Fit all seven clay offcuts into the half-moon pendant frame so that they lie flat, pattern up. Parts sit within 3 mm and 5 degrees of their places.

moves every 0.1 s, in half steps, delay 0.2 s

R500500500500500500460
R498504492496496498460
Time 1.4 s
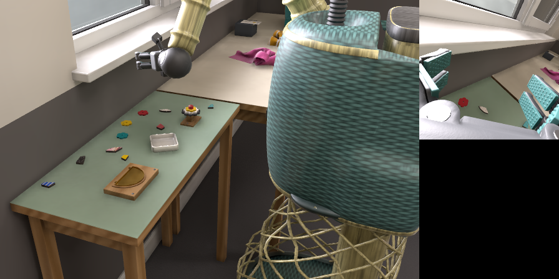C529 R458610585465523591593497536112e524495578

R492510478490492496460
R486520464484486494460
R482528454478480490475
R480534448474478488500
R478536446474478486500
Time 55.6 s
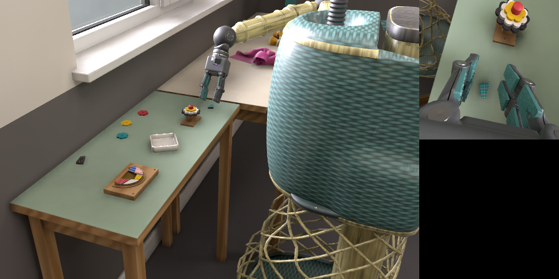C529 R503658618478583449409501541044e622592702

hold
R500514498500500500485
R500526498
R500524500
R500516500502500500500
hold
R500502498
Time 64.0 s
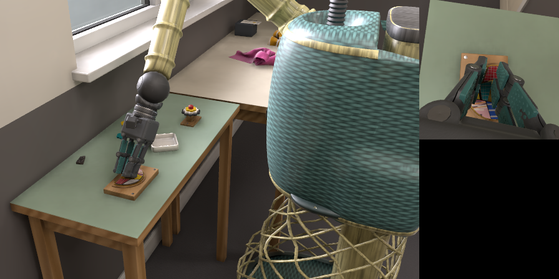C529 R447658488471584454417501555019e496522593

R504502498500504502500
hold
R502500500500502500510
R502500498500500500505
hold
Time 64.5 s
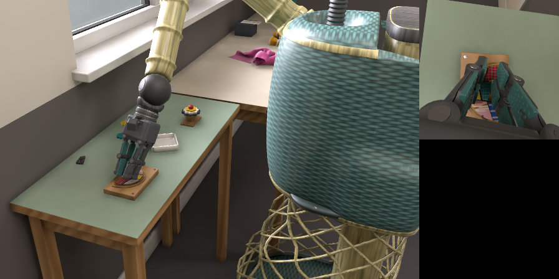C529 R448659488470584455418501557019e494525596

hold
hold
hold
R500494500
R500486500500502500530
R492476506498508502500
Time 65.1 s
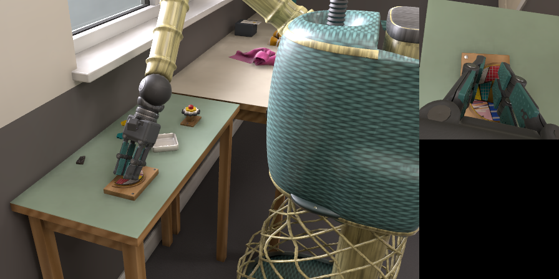C529 R448659488470584455418501557024e493525596

R484470514496514504500
R472476526492522506500
R464484534490530508500
R458492536490532510500
R458496534492534510500e482556556
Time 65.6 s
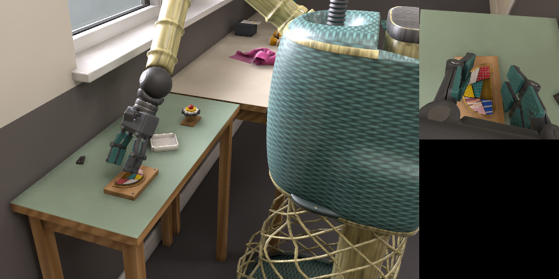C529 R445653491463582456424500565054e494527604

R458498534494536508500e484546538
R458498532494536508500e486538524
R456502534496536506500
R456502534498534504500
R456500532500534502500
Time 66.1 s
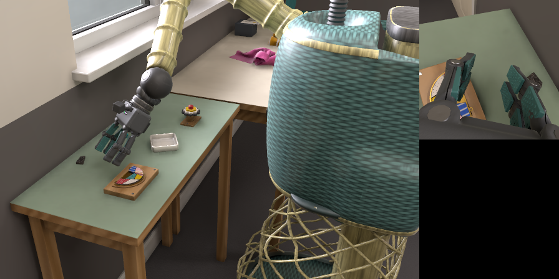C529 R433651501443575466449501586054e490541618

R456502532502536498500
R456502532502536496500
R456502532502536494500
R456502534502536490500
R454504532502534488500
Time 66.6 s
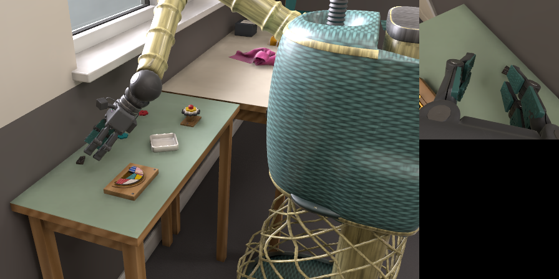C529 R420652510435575486480501598054e487543615

R456510532502532488500
R458516532500532486500
R466518526498526488500
R476520518498518492500
R488516510500512496500
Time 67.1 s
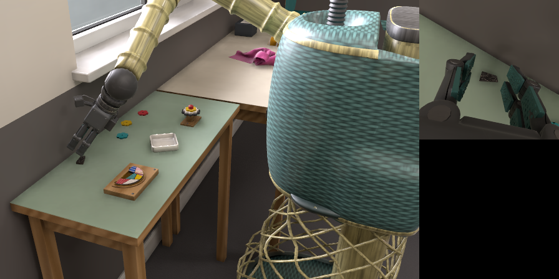C529 R408655519444582507513500599054e484545609

R496512504
hold
hold
hold
R500514496500500500495
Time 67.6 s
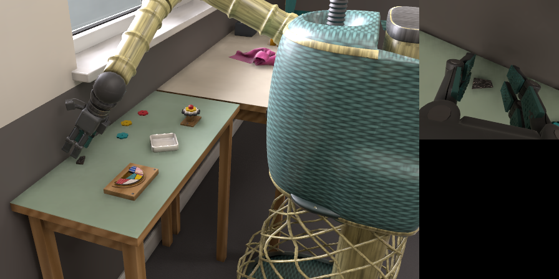C529 R405659522448585512522500598054e482549608

R500528496
R500526498500498500500
R500516500
hold
R500504500
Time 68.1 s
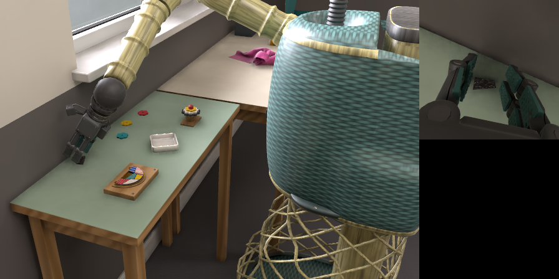C529 R405663521448585512522500598049e481551607

hold
R500500500500500500488
hold
hold
hold
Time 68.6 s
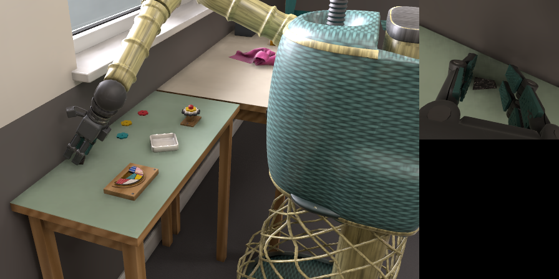C529 R405664521448584511521500598046e481552607

hold
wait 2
R500498500500500500517
R500494500
R500484500
R502474498
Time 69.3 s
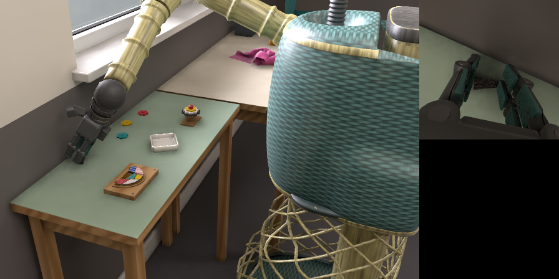C529 R405664521448585511521500598049e481551607

R502478498
R500490500
R498498500
hold
hold
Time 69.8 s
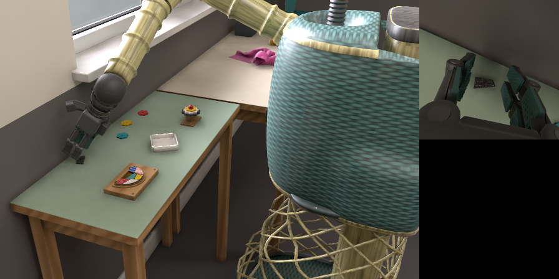C529 R405659522448585511521500598054e482549608

hold
R500512500500498500495
R500522502500494500500
R500522502
R500514500
R502508498
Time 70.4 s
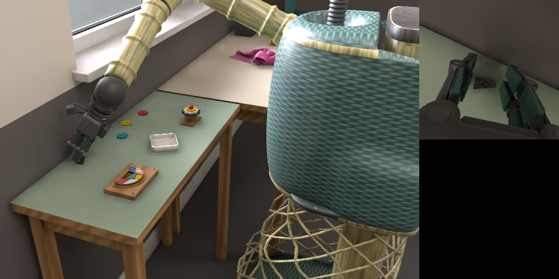C529 R405662522447585510519500598049e481551608

R500504500
hold
R500500500500500500488
hold
hold
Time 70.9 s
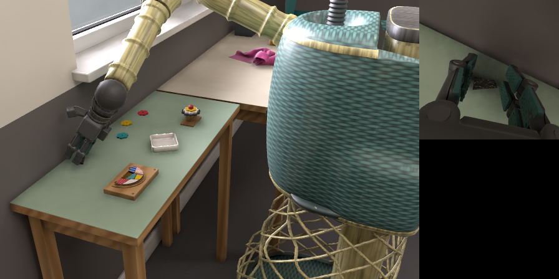C529 R405664522447585510519500598049e481552608

hold
hold
hold
R500498500500500500517
R500494500
R500484500
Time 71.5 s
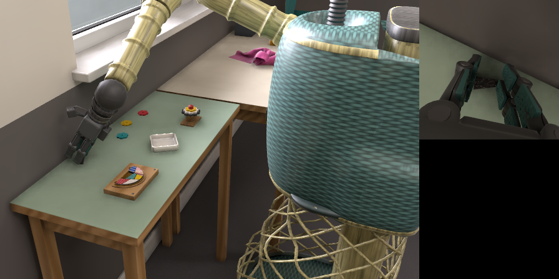C529 R405664521448585510519500598037e481552608

R500474500
R500478500
R500490500
hold
R500498500
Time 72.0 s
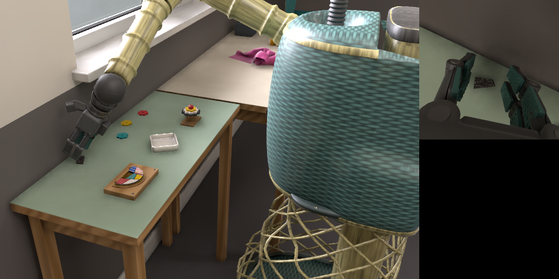C529 R405660522448585510519500598054e482549609

hold
hold
R500512500500496500495
R498524500500492500500
R498522502500494500500
R500516502
